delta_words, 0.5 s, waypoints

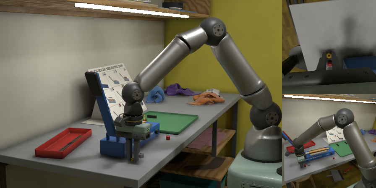R -26 433 1260, 0 100 0, -91 0 42, 14. Camera 452, 0 17 99, 100 -1 0

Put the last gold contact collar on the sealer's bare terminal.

R right 5 up 80 away 21 close 14
